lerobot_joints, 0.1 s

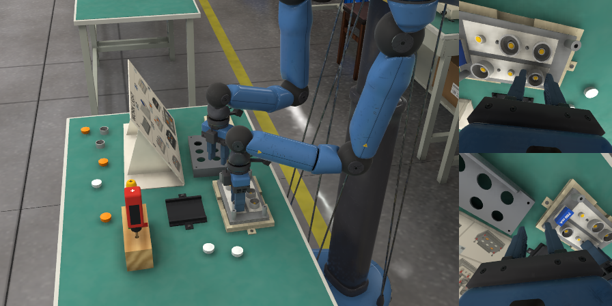R joints -6 -13 124 0 -111 -20, 346 -187 94, 0 0 -100, -44 90 0, 38. L joints -36 3 100 0 -103 18, 381 -7 51, 0 0 -100, 32 95 0, 38. Torso joints 733. Base. Camera 1062 1086 1089, -42 -71 -56, -86 51 1
{"right_j1.pos": -6.1, "right_j2.pos": -12.6, "right_j3.pos": 124.2, "right_j4.pos": 0.0, "right_j5.pos": -111.3, "right_j6.pos": -20.1, "right_grip.pos": 40, "left_j1.pos": -36.5, "left_j2.pos": 3.1, "left_j3.pos": 100.3, "left_j4.pos": 0.0, "left_j5.pos": -103.3, "left_j6.pos": 17.7, "left_grip.pos": 40, "t1.pos": 732.8, "forward.pos": 0.0, "left.pos": 0.0, "turn_left.pos": 0.0}

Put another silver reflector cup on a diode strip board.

{"right_j1.pos": -5.9, "right_j2.pos": -12.5, "right_j3.pos": 124.8, "right_j4.pos": 0.0, "right_j5.pos": -112.0, "right_j6.pos": -20.3, "right_grip.pos": 40, "left_j1.pos": -36.5, "left_j2.pos": 3.3, "left_j3.pos": 101.5, "left_j4.pos": 0.0, "left_j5.pos": -104.7, "left_j6.pos": 17.7, "left_grip.pos": 49, "t1.pos": 732.9, "forward.pos": 0.1, "left.pos": 0.0, "turn_left.pos": 0.0}
